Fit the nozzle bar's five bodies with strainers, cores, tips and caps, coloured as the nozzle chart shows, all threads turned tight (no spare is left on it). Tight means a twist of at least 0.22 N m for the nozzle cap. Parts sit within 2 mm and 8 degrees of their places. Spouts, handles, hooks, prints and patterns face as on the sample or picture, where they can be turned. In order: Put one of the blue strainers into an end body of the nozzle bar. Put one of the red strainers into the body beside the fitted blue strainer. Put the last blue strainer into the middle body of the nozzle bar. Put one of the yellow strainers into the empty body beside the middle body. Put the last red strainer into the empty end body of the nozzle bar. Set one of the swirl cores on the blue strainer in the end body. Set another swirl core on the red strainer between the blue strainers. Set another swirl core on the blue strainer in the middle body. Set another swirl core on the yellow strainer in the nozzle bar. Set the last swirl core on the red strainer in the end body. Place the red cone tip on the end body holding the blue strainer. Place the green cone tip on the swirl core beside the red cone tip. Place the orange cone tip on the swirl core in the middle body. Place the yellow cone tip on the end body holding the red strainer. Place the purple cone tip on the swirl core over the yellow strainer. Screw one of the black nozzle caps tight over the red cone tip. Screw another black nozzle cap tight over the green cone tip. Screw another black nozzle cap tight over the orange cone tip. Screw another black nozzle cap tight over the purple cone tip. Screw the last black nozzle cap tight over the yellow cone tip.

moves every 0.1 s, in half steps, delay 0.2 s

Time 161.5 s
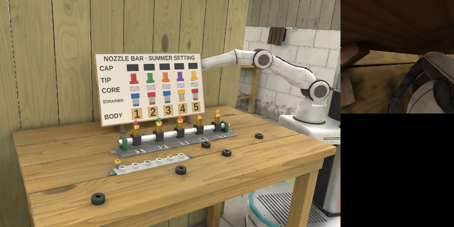C517 R493620616470595506463494407000t524550655i526581657m509562594r486558584l470558575e622539648

Rm500501497l500501498
Rm500502498r500502498
R503500499
hold
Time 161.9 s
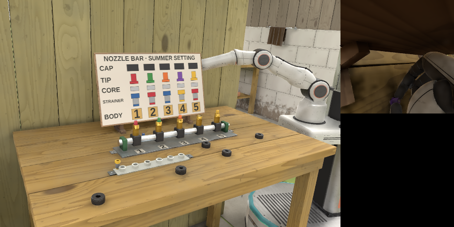C517 R493620616470595506463494407000t524550655i526581657m509563589r486559580l469559573e622539648

hold
hold
R502496505499500502500
R502492510499500506500
R502490512500500511500
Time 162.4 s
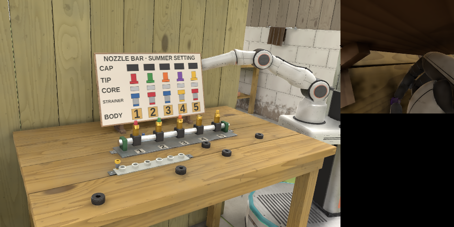C517 R493620616470595505463494407001t524550655i526581657m509564589r486560580l469559572e622539648

R504488510502500512500
R505488513502500512500
R507488514500502511500
R512490518500504511500
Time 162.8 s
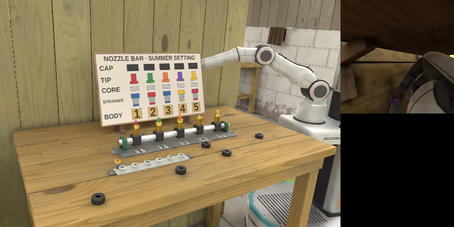C517 R493618619462592506464491407001t524550655i526581657m509564589r486560580l469559572e626532649

R516490524502506510500
R521488528505508509500
R525488533505510509500
R534488532501508507500
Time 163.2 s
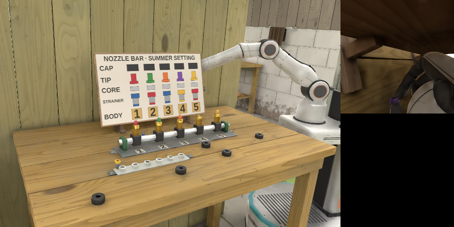C517 R496616624455589509461490409001t524550655i526581657m509564589r486560580l469559572e631524650

R543486531498504506500
R547488529498502504500
R545492528499502502500
R544496530499504502500
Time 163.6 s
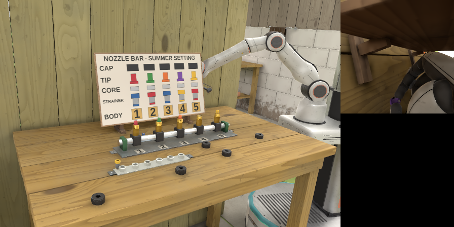C517 R504613631451587511457487410001t524550655i526581657m509564589r486560580l469559572e639514652

R546496530
R548496531500502500500
R548498531499504502500
R549502532501504503500
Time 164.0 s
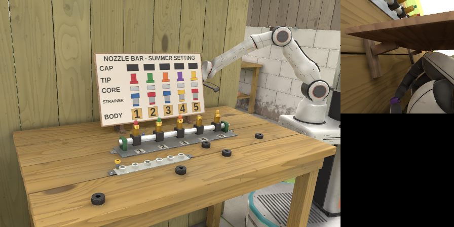C517 R514612638450586512456486412001t524550655i526581657m509564589r486560580l469559572e647507655

R551502533502504501500
R550502535
R553502534501504498500
R555500534503504499500
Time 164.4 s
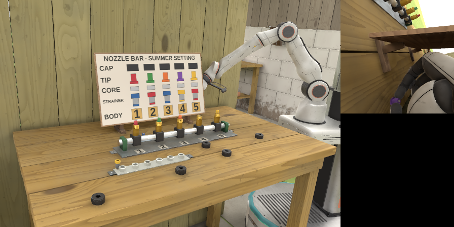C517 R525613645449585513453485413001t524550655i526581657m509564589r486560580l469559572e654502657

R558498533
R560498532501502498500
R565494532
R574484530500500496500
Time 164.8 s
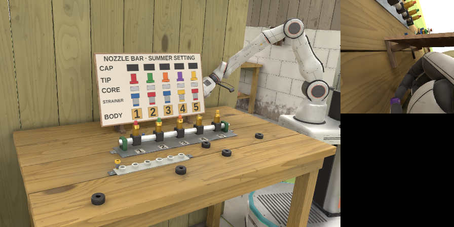C517 R536613651448584515452486414001t524550655i526581657m509564589r486560580l469559572e661498658

R586476524499498493500t502507497r499501499
R592466509497494492500
R592456487496490490500
R580450460495488487500
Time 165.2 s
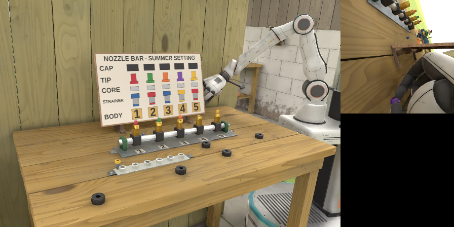C517 R555608657450586513453486413001t525550655i526581657m509564589r486561579l469559572e678491657

R569450440495490487500
R558456425497492488500
R550460415500494489500
R539464408499496491500
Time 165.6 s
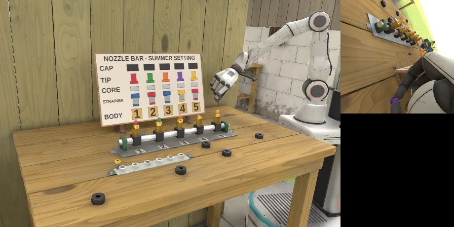C517 R570599647455589507458486411001t525550655i526581657m509564589r485561579l469559572e691488654

R531464402499496493500
R521468400501496494500
R509470397501496494500
R492472397499498493500
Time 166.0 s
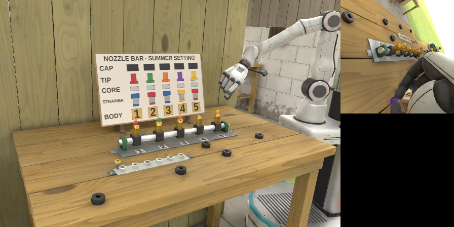C517 R578591626459591507459489409001t525550655i526581657m509564589r485561579l469559572e704487650

R478476399499498493500
R464480402
R454482404499498497500
R445486409497498497500
